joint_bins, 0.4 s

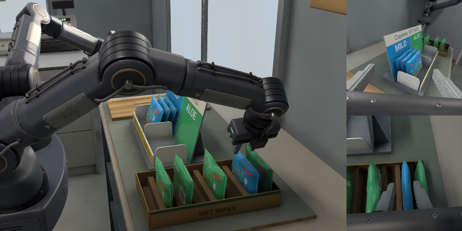R joints 12 52 9 57 9 70 79, 630 -179 147, 5 59 -81, 100 0 6, 34. L joints 79 45 40 72 32 88 61, 441 456 203, 46 -87 -19, -88 -47 0, 110. Torso joints 505. Base. Camera 234 -1009 611, 23 90 -38, 97 -25 -2

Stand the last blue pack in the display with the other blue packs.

131 139 127 125 128 124 123 73 128 128 128 128 128 128 128 254 128 128 128 128
